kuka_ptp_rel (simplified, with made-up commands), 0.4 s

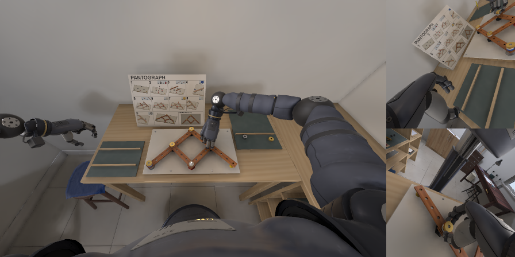R joints 75 36 -98 84 116 -83 -110, 444 -151 72, 0 1 -100, -88 47 1, 22, tips 15 28 124, 23 65 125, 6 65 125, -10 40 66, -21 39 60. L joints 100 80 -118 95 116 -42 -43, 502 413 151, 0 0 -100, -74 68 0, 41, tips 15 -19 124, 24 -75 125, 6 -75 125, -10 -40 65, -21 -39 59. Torso joints 737. Base. Head -9 53. Camera 124 -11 640, 60 -9 -80, -15 -99 0

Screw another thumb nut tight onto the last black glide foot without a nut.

R: PTP_REL {A1 -1.17, A2 3.02, A3 1.38, A4 2.09, A5 0.50, A6 4.74, A7 7.26}
R: GRIP(3.7)
R: SET_thumb({thumb_x 1.5, thumb_y 17.7, thumb_z -5.8})
R: SET_index({index_x -1.2, index_y -9.2, index_z -2.6})
R: SET_middle({middle_x 0.0, middle_y -7.6, middle_z -3.2})
R: SET_ring({ring_x 0.1, ring_y 0.1, ring_z -2.4})
R: SET_little({little_x 0.4, little_y 0.6, little_z -2.5})
L: PTP_REL {A1 0.03, A2 -0.08, A3 -0.04, A4 0.12, A5 -0.22, A6 0.07, A7 0.27}
L: GRIP(41.4)
